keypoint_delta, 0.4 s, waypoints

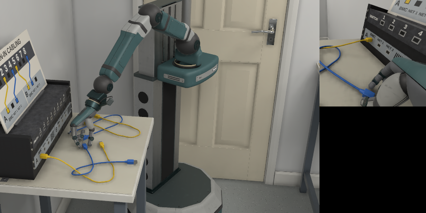R -271 931 1570, 16 92 -36, -91 0 -42, 12, tips 15 28 124, 15 66 126, 7 44 74. Base. Camera 949, 1 44 90, 100 -1 0

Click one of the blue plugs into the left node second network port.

R500503500500500501500500501t500500500i499500500m500500500 B500500500
